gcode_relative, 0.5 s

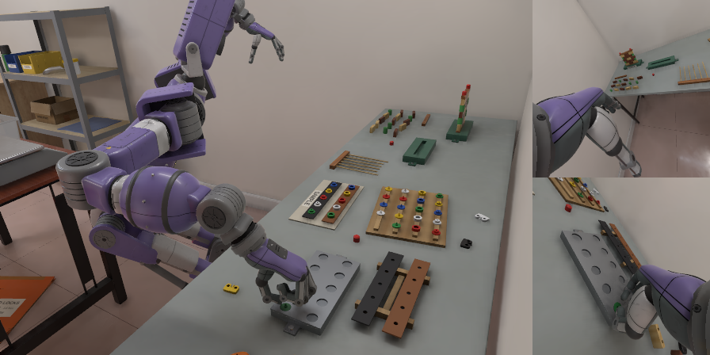R 279 -644 22, -4 -17 -99, 97 -25 0, 6, tips 17 32 107, 18 62 108, 7 44 74, -10 40 66. L 391 349 309, 0 0 -100, -100 0 0, 96, tips 15 12 123, 21 -106 124, 4 -106 125, -13 -107 122. Camera 202 -1178 541, 9 90 -43, 99 -13 -6

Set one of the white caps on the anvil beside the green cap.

T1 G91 G1 X45.7 Y41.4 Z25.5 A1.3 B-0.3 C0.0 S5.2
